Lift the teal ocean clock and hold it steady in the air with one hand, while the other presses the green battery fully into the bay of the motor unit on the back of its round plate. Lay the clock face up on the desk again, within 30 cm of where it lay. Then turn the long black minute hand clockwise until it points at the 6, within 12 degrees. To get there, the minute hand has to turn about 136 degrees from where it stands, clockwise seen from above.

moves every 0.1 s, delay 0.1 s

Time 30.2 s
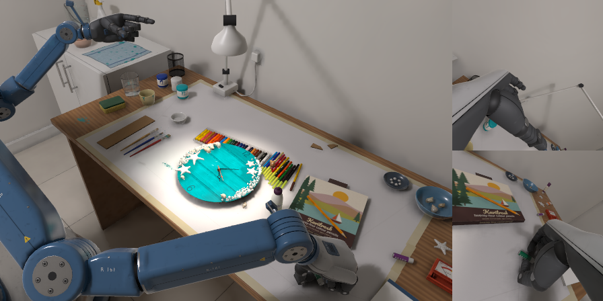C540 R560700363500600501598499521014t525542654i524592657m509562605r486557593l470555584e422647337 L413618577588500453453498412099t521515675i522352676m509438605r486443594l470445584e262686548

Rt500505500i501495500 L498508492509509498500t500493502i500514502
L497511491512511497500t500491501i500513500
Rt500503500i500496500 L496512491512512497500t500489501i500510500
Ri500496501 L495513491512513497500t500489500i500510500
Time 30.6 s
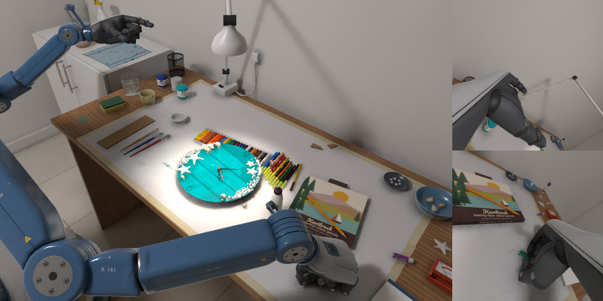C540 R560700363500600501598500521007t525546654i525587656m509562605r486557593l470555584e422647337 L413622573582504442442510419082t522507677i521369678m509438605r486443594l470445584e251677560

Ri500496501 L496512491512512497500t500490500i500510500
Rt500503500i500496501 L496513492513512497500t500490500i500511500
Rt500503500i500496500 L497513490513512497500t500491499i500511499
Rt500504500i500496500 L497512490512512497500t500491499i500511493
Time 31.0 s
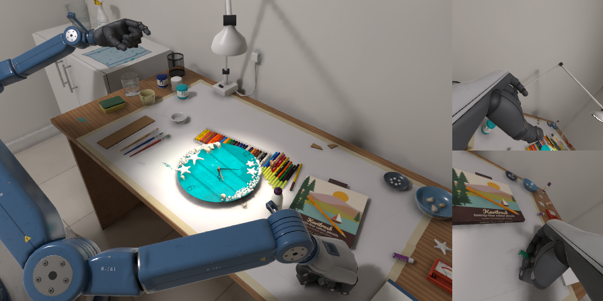C540 R560700363500600501598500521002t524549654i526583656m509562605r486557593l470555584e422647337 L411628568571512430430527434062t522494677i521382678m509438605r486443594l470445584e246669570

Rt500499500i500499500 L498511488512513498500t499491500i500510487
Rt500501499i500499500m500500499 L498511488513513498500t500491500i501509483
Rt501503498i501497499m500500496r500500496l501501497 L498511489513513497500t500490495i502509485
Rm500499495l501501496 L497512488512513497500t500490487i502509491
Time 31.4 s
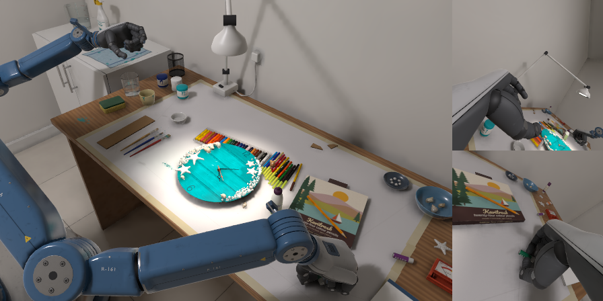C540 R560700363500600500598500521001t524549654i526582656m509562605r486557593l470555584e422647337 L410634563558523422421540453043t521482677i522397662m509438605r486443594l470445584e253672567

Rt500504499i500496499m500500495r500500496 L497511488512512497500t501490483i502510497
R498498500t500504499m500500495r500500496l501501496 L497510488512512497500t501493486i501505500
R498495500m500500496r500500496 L497510488512513497500t501493490i500505500
R498492500m500500496r500501496l501501497 L498511488513513498500t501492495i500502500
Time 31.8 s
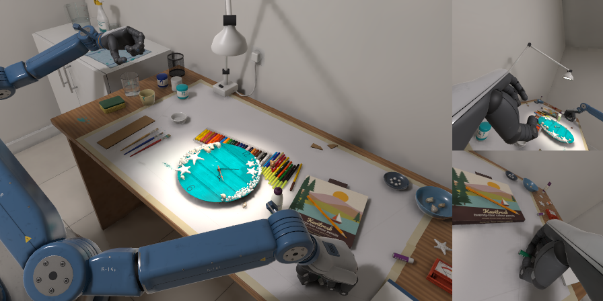C540 R560700363500600500598500521000t524550654i526581656m509562597r486557587l470557578e422647337 L408640557543536417417552479025t523469657i524407657m509438605r486443594l470445584e261671567

R498489499t501505499m500500496r500501496l500501497 L498510488513512498500t501490497
R498491500 L498507492509509498500t499503502
R499495500i501496498m500500496r499501496l500501497 L498503497t500500499i500504499m500500498r500500498l501499498
R499498500 Lt501500499i500501500m500500501r499500500l501500500
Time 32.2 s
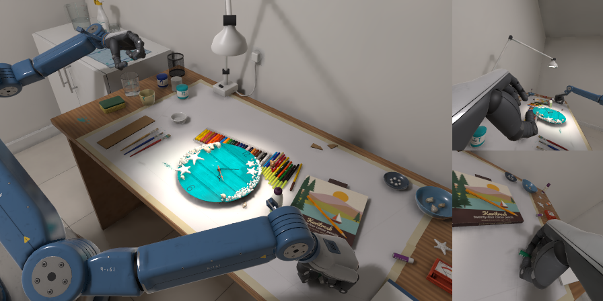C540 R560697363500600500598500521000t525551655i526581656m509562593r486558583l470558575e422646336 L407644554534546418417556497020t523465656i524409656m509439605r486443593l470445584e266669569

Rm500501497r499501497l500501498 Lt502493498r500500501
Lt501496499i500501499m500500501r500499500
Rm500502498r500502498l500501499 Lt500499500i500499500m500499500r500500501
L498498499
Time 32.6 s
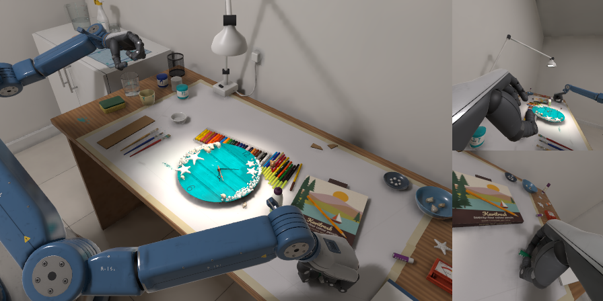C540 R560697363500600500598500521000t525551655i526581656m509563590r486559580l469559573e423646336 L407644554534546418417555497014t524460654i525409656m509439605r486443593l470445584e266669569

Lt500499500i500502500m500500499r500500499l500500499
Lt500496499i500505499m500500495r500500496l500500496
Lt500499500i500499500m500500499r500500499l500500499
Lt500499500i500498500m500500502r500500502l500500502
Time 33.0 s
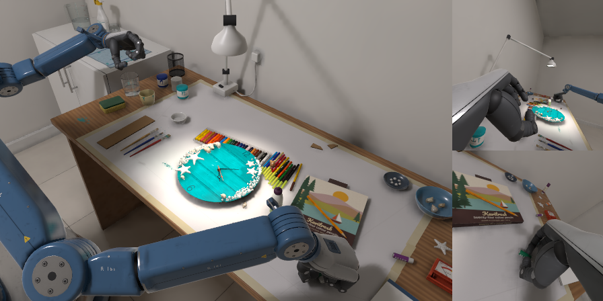C540 R560697363500600500598500521000t525551655i526581656m509564589r486560580l469560572e423646336 L407644553534546418417555497012t524458654i525412656m509438602r486443591l470445582e265669569

Ll500500503
R498497500 L498498500
R498493500e502493501 L498494500e502493502
R499487500e502486501 L499488500e502487502
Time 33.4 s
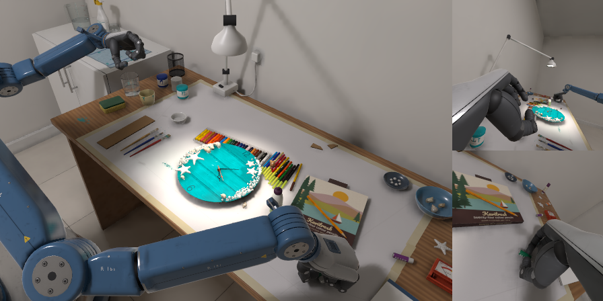C540 R560697363500600500598500521000t525551655i526581656m509564589r486560580l469560572e422645336 L407644553534546418417555496013t524458654i525409656m509439605r486443594l469445585e265668569

R499480500e503481502 L499481500e503481501
R498476500e503479502 L498477500e503479501
R498472500e503477501 L498473500e503477502
R498474500e503478502 L498475500e503478501
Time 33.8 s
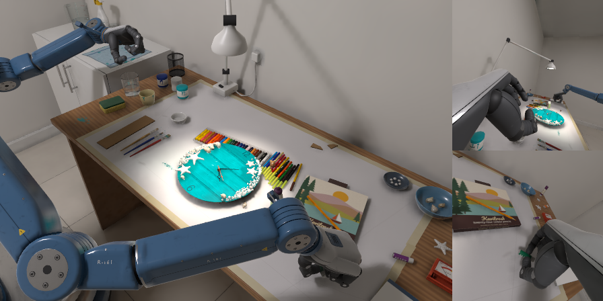C540 R560687363500600500598500521000t525551655i526581656m509564589r486560580l469560572e422637336 L407634553534545418417555496013t524458654i525409656m509439605r486443594l469445585e265660570

R499477500e503479503 L499478500e503479500
R499479500e503479503 L499479500e503479500
R499478500e503478502 L499478500e503479500
R498477500e503479502 L498478500e503479500
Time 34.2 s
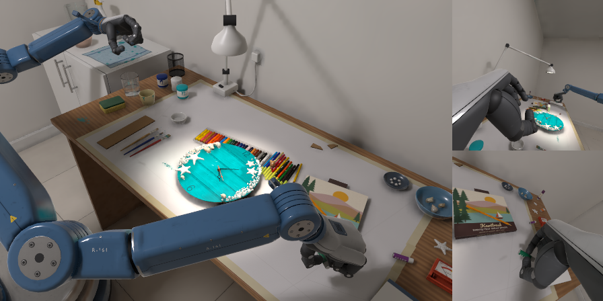C540 R560679363500600500598500521000t525551655i526581656m509564589r486560580l469560572e423628336 L407626553534546418417555496013t524458654i525409656m509439605r486443594l469445585e265651570

R498478499e502480503 L498480500e503480499
R498478499e503479503 L498479500e503479499
R499477500e503478503 L498477499e504478500
R499477500e503478503 L499477499e504478500
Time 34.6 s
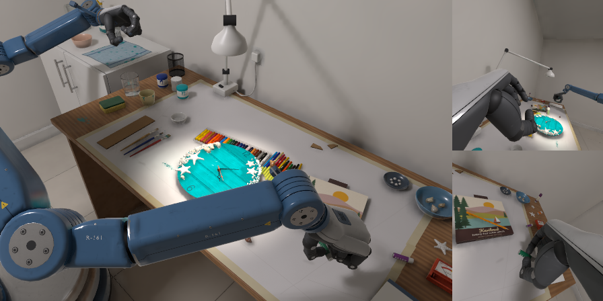C540 R560669363500600500598500521000t525551655i526581656m509564589r486560580l469560572e423619336 L407616553534546418417555497013t524458654i525409656m509439605r486443594l469445585e265642570

R498478500e503478503 L499479500e503479500
R498478500e502479503 L498479500e503479500
R498480500e502480503 L498482500e503480499
R498486500e502483504 L498487500e503483498
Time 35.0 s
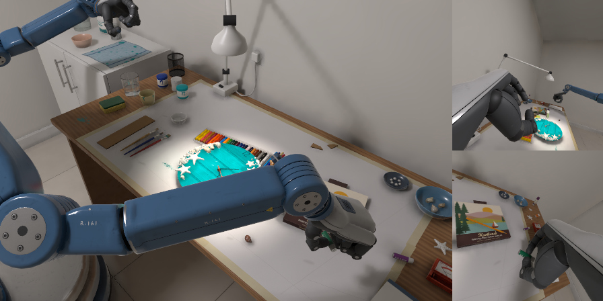C540 R560661363500600500598500521000t525551655i526581656m509564589r486560580l469560572e422610336 L407608553534546418417555497013t524458654i525409656m509439605r486443594l469445585e265633570

R498493500 Le503491498
hold
L499499500
hold
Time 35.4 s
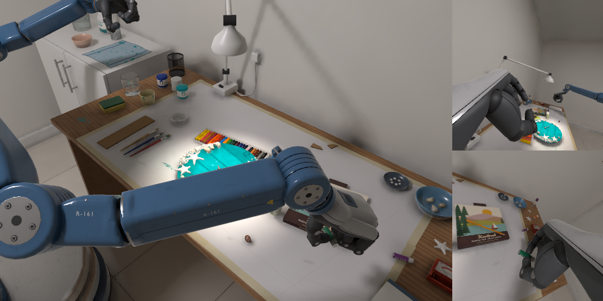C540 R560660363500600500598500521000t525551655i526581656m509564589r486560580l469560572e422608336 L407607553534546418417555497013t524458654i525409656m509439605r486443594l469445585e265631569

R499497500
R496498502500499500500 L498500499501500500500
R482504514500495500500 L497506496504504499500
R467510528500491499500 L497513492507508498500
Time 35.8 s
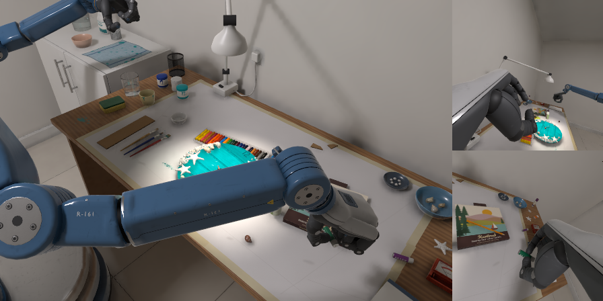C540 R557660365500600500597500523000t525551655i526581656m509564589r486560580l469560572e421609335 L407608553532547418417556500013t524458654i525409656m509439605r486443594l469445585e265631570

R460513535500488500500 L498516490509509498500
R459511536500488500500 L498516489510509498500
R459510536501488501500 L497516489510510498500
R458509536501487501500 L497517489510510498500
